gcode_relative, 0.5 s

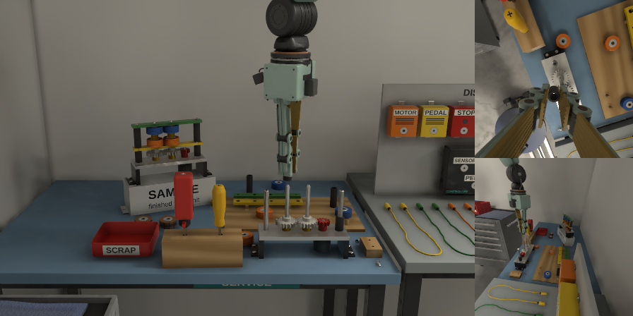R 690 186 208, 0 0 -100, 55 -83 0, 19. Camera -236 840 563, 84 -47 -29, -49 -87 0

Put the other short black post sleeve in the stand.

G91 G1 X27.9 Y21.9 Z-8.5 A-0.1 B0.1 C19.0 S9.6
